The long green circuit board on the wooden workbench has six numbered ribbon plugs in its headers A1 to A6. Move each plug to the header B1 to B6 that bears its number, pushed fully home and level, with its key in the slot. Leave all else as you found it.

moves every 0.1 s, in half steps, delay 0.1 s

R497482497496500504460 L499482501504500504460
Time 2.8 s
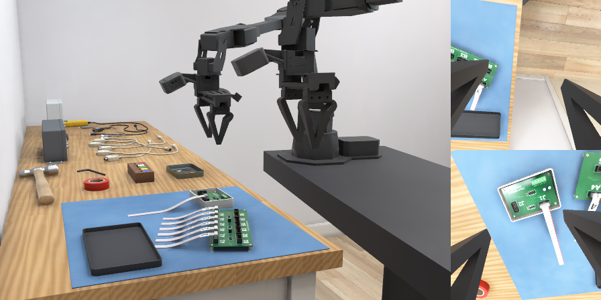C511 R494545517501600501522501402066 L532534443501600499521499402066

R499480490489494506460 L487494507503502506460
R500478480477486511460 L469512520503506511476
R504480467466478514500 L442532532501510516500
R507478453459474518500 L418550545501512518500
R510480442456474518460 L404556553501512518500
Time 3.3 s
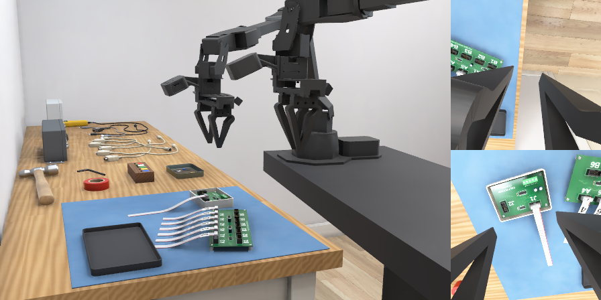C511 R494547514499600492529493405039 L527537445497600499519500402024

R512484438456474518474 L398558556503512520500
R513498436459474515500 L395560556503512520500
R512514435462472513500 L394558555503512520500
R512518435463472511500 L394562552503510520500
R510520436463474511500 L398568550503510520500
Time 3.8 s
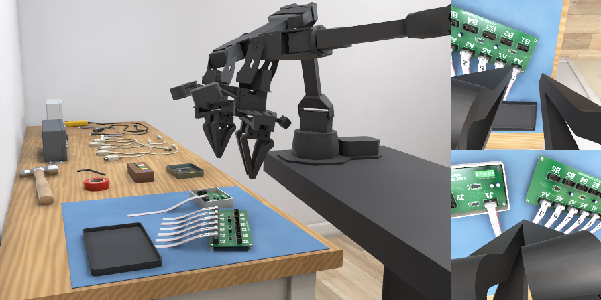C511 R497551503496594467548473417000 L509551455486599500510501401024

R509526438465474510500 L415570542503512520500
R506526441463476511500 L438568534503512520500
R503526446463476511500 L462554524504512518500
R499528453463478511500 L479540513503508514500
R495526466467480510500 L494526506501506510500
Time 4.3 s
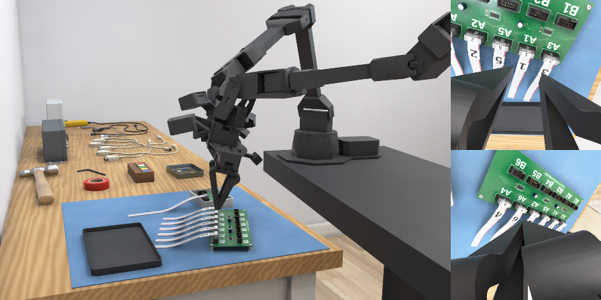C511 R499557491499583445566459437000 L496565461475597502503503400024

R493522479473486507500 L500514503
R492514489480492506500
hold
hold
hold
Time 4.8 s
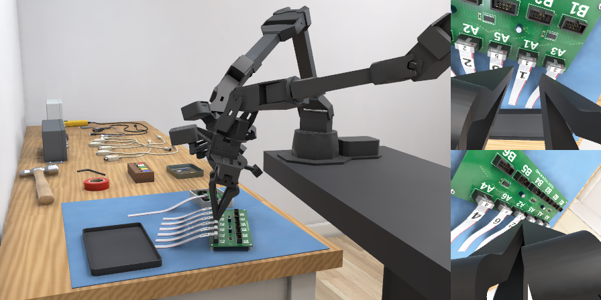C511 R498561487501574433573454450000 L496570461473596502501502400024

hold
R500512494 L491490506504500504500
R500528489499502504500 L486494506504498504500
R501542484 L486504503
R503544480500502506500 L490510499
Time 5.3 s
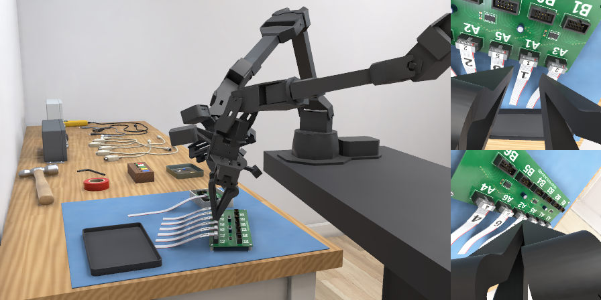C511 R498563487500574433573454450000 L495570462473596502501503400024

R500542472499502504500 L492508500
R499538465499502504500 L496506499
R495530463 L496504499
R493518467 L496502499
R492512475 L496498499
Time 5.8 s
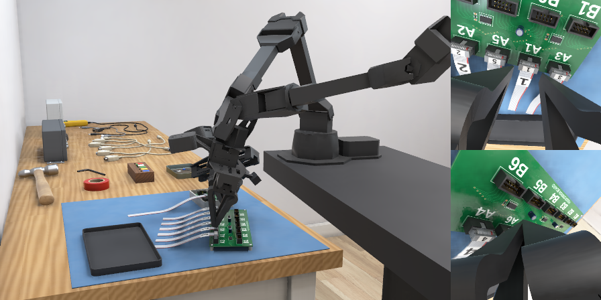C511 R499573482499575434574456449000 L495573462473596503502504400024

R492508480
R492500486
hold
hold
hold
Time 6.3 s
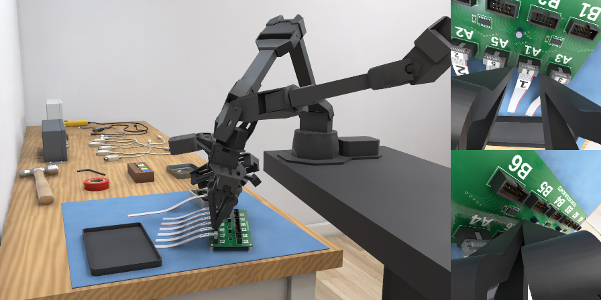C511 R499576481498574433574455449000 L495574462473596503502504400024

L494490500501500501500
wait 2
L493488501
hold
L493486501
hold
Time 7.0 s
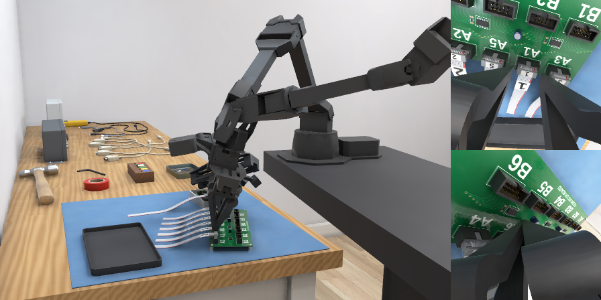C511 R499576481498574433574455449000 L495574461473596503502503400024

hold
R503508500501500499500 L493484501503500503476
R508522509504498496500
R513536516507498493500
R517550520510498493500
R518556521511498492500 L493484501
R520560523
hold
R520560523513496493500
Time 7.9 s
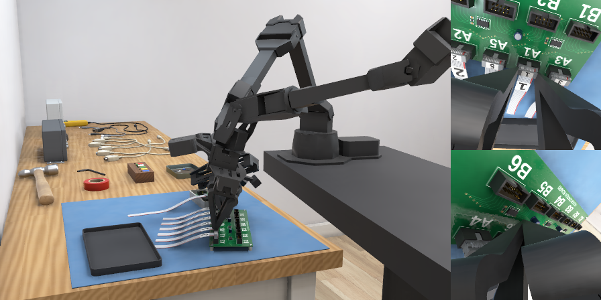C511 R499576481499574433573455449000 L495574461473596503502503400016

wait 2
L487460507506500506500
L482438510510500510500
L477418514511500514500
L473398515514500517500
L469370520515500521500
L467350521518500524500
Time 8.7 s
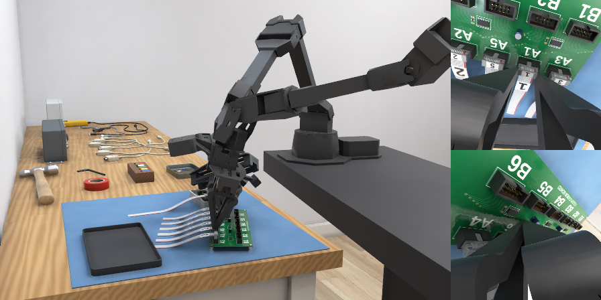C511 R498576481499574433572454448000 L495574461474596503502504400016

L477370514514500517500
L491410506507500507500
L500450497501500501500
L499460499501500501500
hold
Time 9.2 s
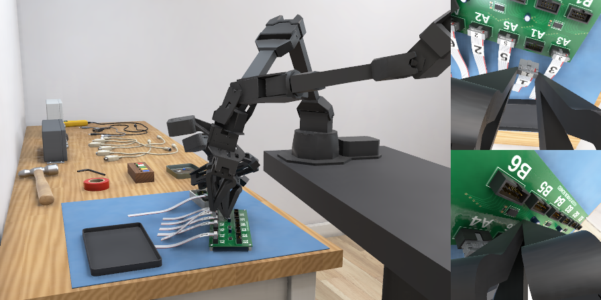C511 R498576481499574433572454448000 L494566462472596505502505400016

hold
hold
R514530517507496496500 L494442503506500511500
R507500513503496500500 L497422503506500514500
R501470507497498503500 L500402503507500518500
R496440504493498504500 L504382501508500523500
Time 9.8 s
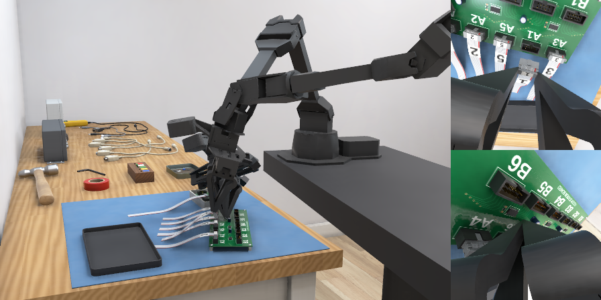C511 R498576481499574433572454448000 L495566461472596503502504400016

R494420517491500506500 L527396487510500527500
R493400527490498507500 L551426469508500528500
R493400527490488513500 L552464471508502531500
R494414520490476518500 L540492480507502530500
R494430511491466523500 L521500493507502527500
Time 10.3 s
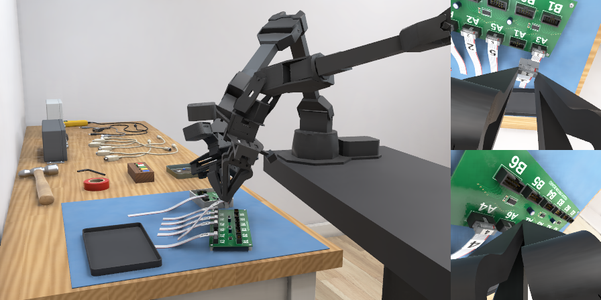C511 R498570485499573432574454450000 L501560457462592503502504400016

R493442510491462525500 L511496500
R491464511494460523500 L506498500503504514500
R491484511494460523500 L503502500503502508500
R491494511496460521500 L501500501503502506500
R491502511496460521500 L500498503
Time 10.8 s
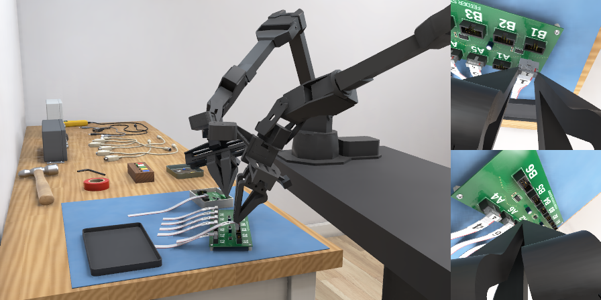C511 R499567489508573432589464472000 L505569455454589502501503400016

R491502508497464520500 L500494503
R493498504496468518500
R492492500496478513500
hold
hold
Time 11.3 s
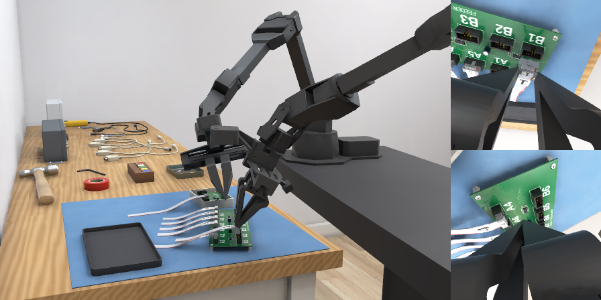C511 R499569491516574434597475494000 L505571455454589503501504400016

hold
R493486493 L499490504
L500494503501502501500
L501498501
L501500501503502503500
L501504501
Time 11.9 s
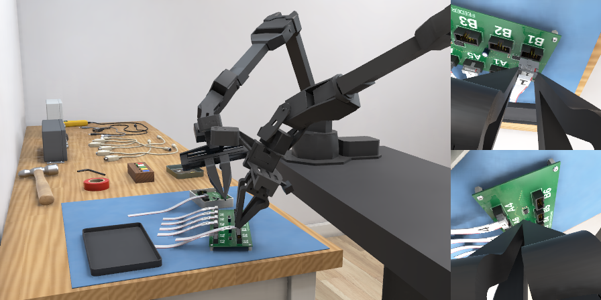C511 R499569491516574435597475496000 L506571455454589503501504400016

L501506501
L501502501501500501500
hold
hold
L506514497499500499500
L510530493496500496500
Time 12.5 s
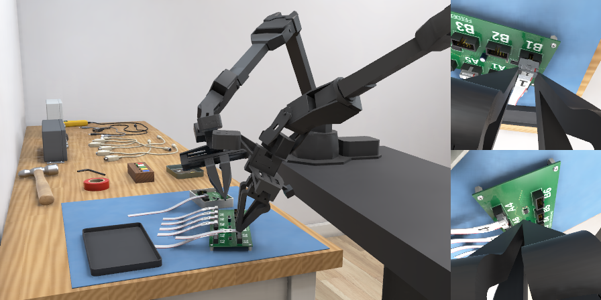C511 R499569491516574435597475496000 L506572454454588504500504400016

L517548489493500493500
L521564485492500489500
L526572480490498487500
L527574479
L527568479490498487500
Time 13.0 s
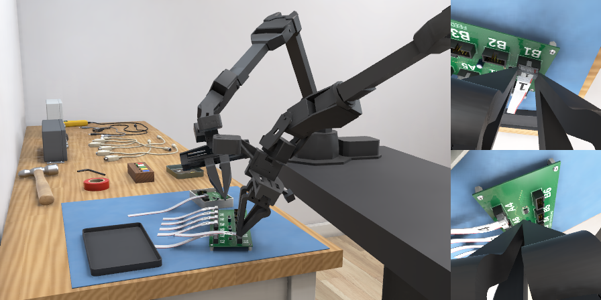C511 R499569491516574435597475496000 L506575454454588504500504400016

L523560480490498487500
L511524489496498493500
L497490497500498500500
L494482500501498501500
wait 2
L493482501
L493480501503500503510
R494486491 L492474503504500504508
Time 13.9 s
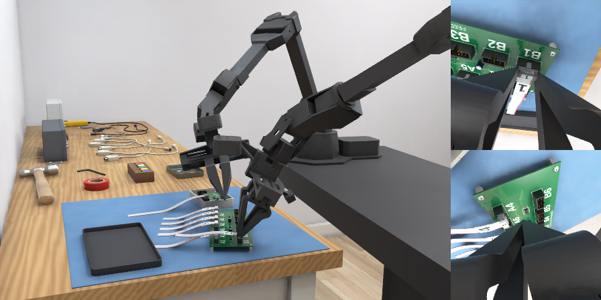C511 R499569491516574435597475496000 L506575454454589503500504400017

R496486490499498501500 L491462506504500507500
R496490487 L491434508506500511500
R497494486497498503500 L490408516507500518500
R497494486 L479406544506500523500
L463418576504500524500
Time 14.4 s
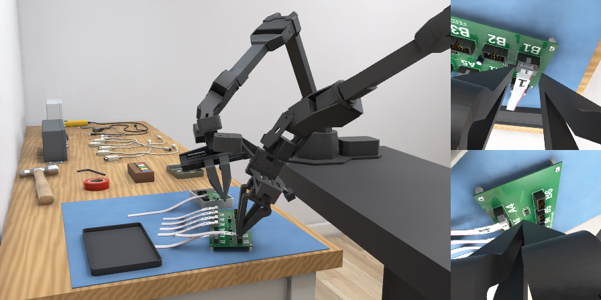C511 R499570491517574435597475497000 L506573454452588502501503400024

L449434604504500524500
R493486490 L444464617501500521500
L451488607500500520500
L460498590500500520500
L474504562501502518500
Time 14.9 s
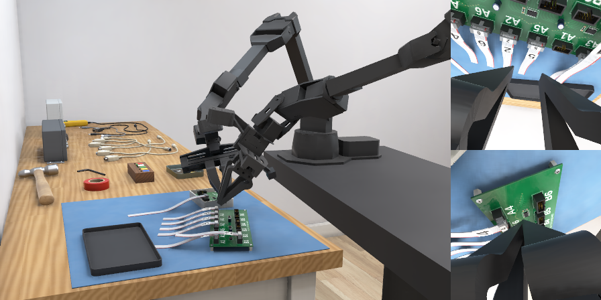C511 R499571491517574435597475497000 L497565472441580502501503400024

L486508537
L493508518
L497506508
L497500506
L500498503
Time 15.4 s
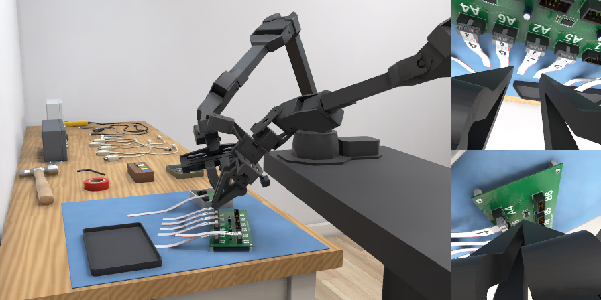C511 R499571491517574435597475497000 L495569477436577502500503400024

L500494503500500503500
hold
hold
hold
R494494480497502506500 L499500501501500501500
R493502470496504507500 L499510499
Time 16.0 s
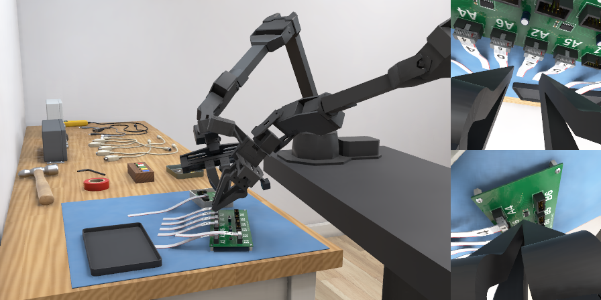C511 R499571491517574435597475497000 L495570477436577502500503400024

R495508466 L499514496
R496512470 L499512496
R494512477 L497506497
R493508482 L497500497501500501500
R493502484
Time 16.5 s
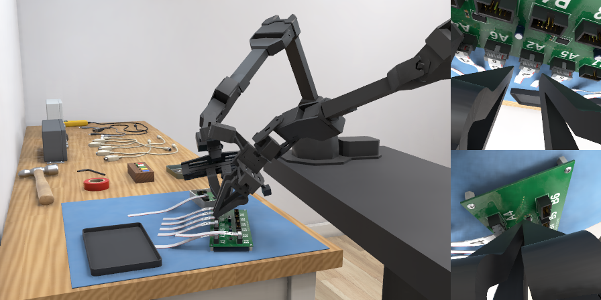C511 R499575488515574435597477496000 L496573476436577502500503400024

L496494499
R494494489499500504500
R496494490499500504500
hold
hold
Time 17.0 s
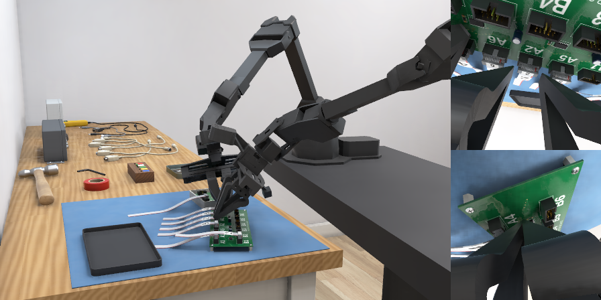C511 R499576487514574434597477496000 L496574476436577502500503400024

R500508497501500501500 L494492500
R503522503504500499500
R507538510507500496500
R513552516509500494500 L494492500
R514558517510500493500
R515562518511498494500
R517562520
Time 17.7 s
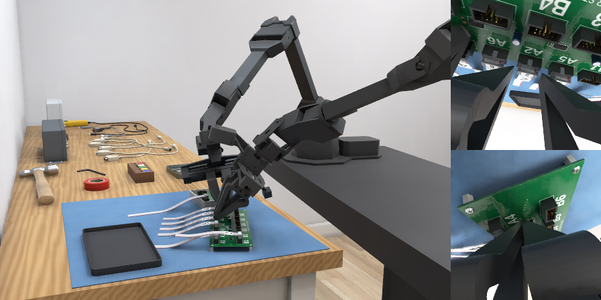C511 R499576486514574434597477495000 L496574476436577502500503400024

hold
hold
L494490500501500501476
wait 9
L490466504504500504500
L486444508506500509500
L483424511508500511500
L479404515511500514500
L476370521517500517500
L473346524520500520500
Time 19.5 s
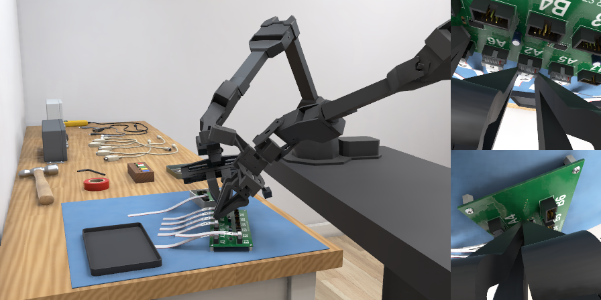C511 R499576486514574434597477495000 L496574476436577502500503400016

L479364518515500516500
L487392510510500510500
L490408507508500506500
L494436503
hold
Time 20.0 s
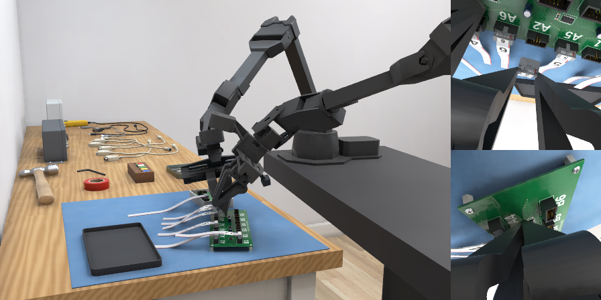C511 R499576486514574434597477495000 L495568476436576502500503400016

hold
R510532516508498497500 L491424506508500509500
R504502510503498500500 L491412506
R499472504499500504500 L494398506507500510500
R492442503494500506500 L497386503508500511500
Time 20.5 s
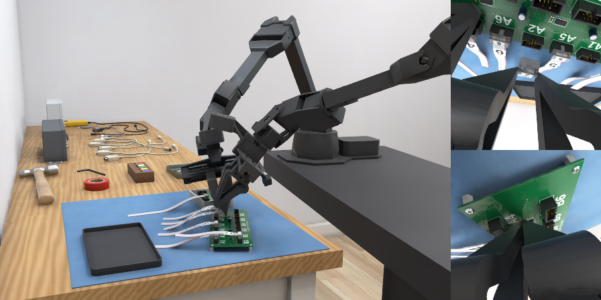C511 R499576486514574434597477495000 L496568476437578501500502400016

R489420514493500507500 L509378480511500514500
R484402524493502507500 L523378455
R486404523496512504500 L537410435511500514500
R490422513501524499500 L543448429511500514500
R493440504507534496500 L537484446511502514500
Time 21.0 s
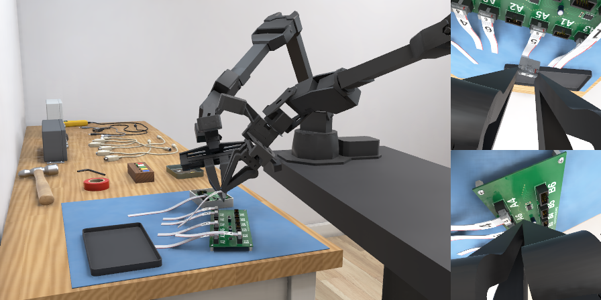C511 R498569490512574434597476491000 L500559469434576501501503400016

R496448499509540494500 L527508470
R494446494510540496500 L517522486506504509500
R494444491509540494500 L511526494501504504500
R493444490509538494500 L507522499
R490446487508536497500 L506518500
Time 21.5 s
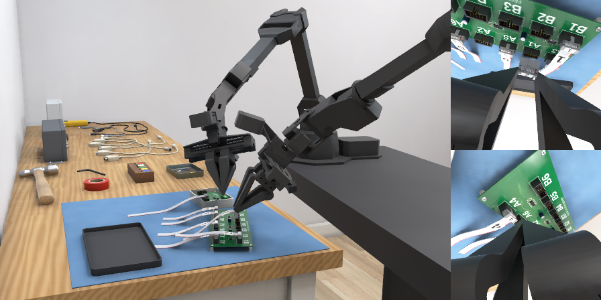C511 R498567492503581442587470462000 L506567462432573503501505400016

R489452486507532499500 L504514501
R490462487506526500500 L503506503
R490470487504520499500 L501504501
R492478489506520497500 L501502501
R492480489509524494500
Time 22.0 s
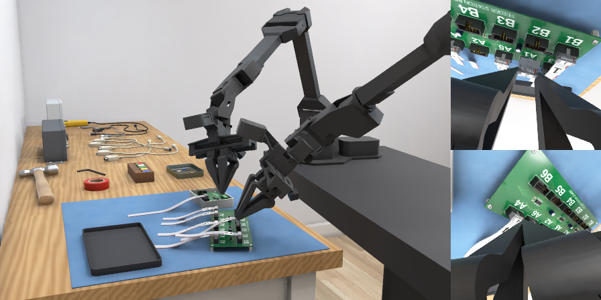C511 R497567492496587450575469442000 L506570462432573503500504400016

R493482487511530492500
R493486487516534490500
R494486486516536490500
R493488484516538490500
R493488484516538490500
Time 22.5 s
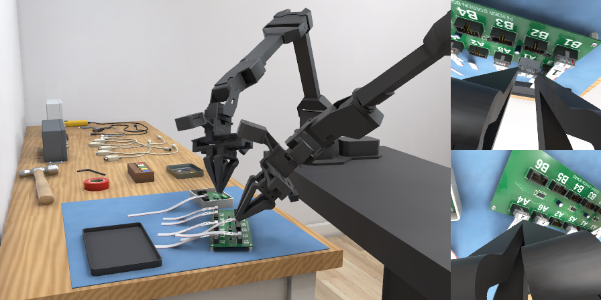C511 R497566491493592461557471423000 L506570462432573503500504400016

R493488484516538490500
R493488484516538490500
R492488486516538490500
R493488487516538490500
R493488487517538489500
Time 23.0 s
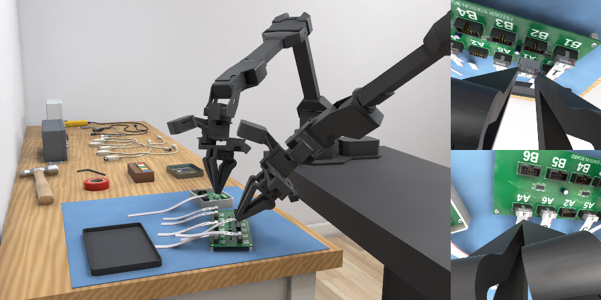C511 R496567490492597475530478407000 L506570462432573503500504400016

R494488486517538489500
R493488487517538489500
R493488487516538490500
R493488487516536490500
R494488489514532492500
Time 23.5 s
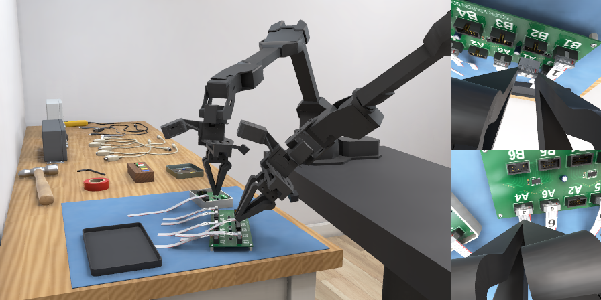C511 R495567489496599490502490401000 L507570462432573503500504400016

R496486490509522494500
hold
hold
L500500503500500503500
L501504501
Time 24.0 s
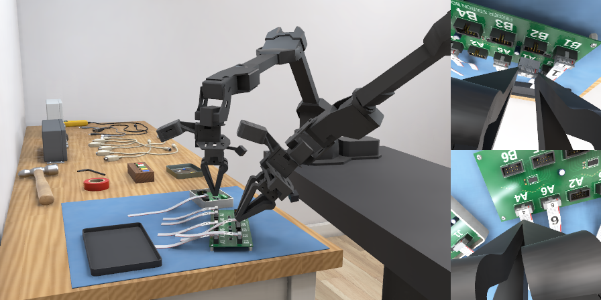C511 R495568488500600497490497401000 L507571462432573503500504400016

L501508501500500503500
L503510500500500503500
L503510500
L503510500
hold
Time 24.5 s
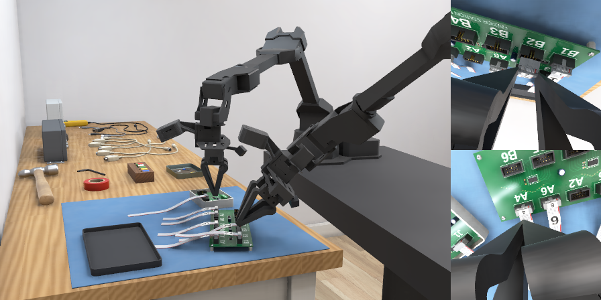C511 R495568488500600497490497401000 L507573461431573502501504400016

hold
R497484492
L501502501
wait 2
L506518497497500497500
L510534493496500496500
L513554487493500493500
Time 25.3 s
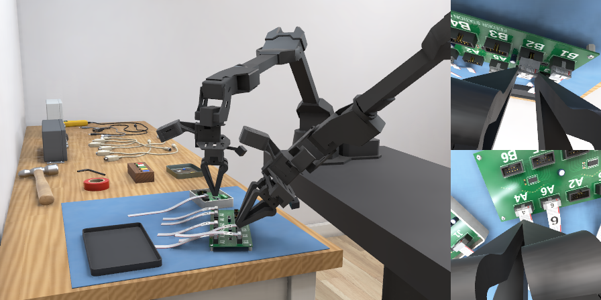C511 R495568488500600497489497401000 L507573461431572502501504400016

L518570482490498490500
L521576479490498487500
L523576477
L523574477
L521566479
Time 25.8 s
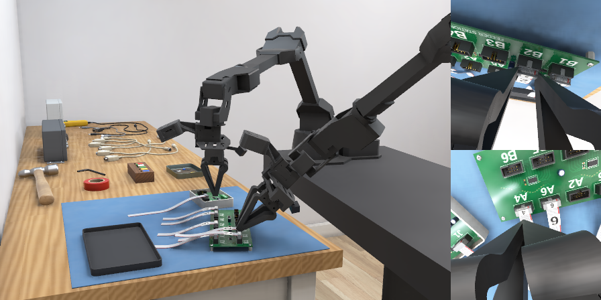C511 R495568488500600497490497401000 L507575461431572502500503400016

L511530489497498494500
L501496499501498499500
L497488500503498500500
L497486500
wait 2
R494492491497502503524 L496478504503498503510
R492500491494504503500 L493468507504500504508
R492504491 L491442508506500506500
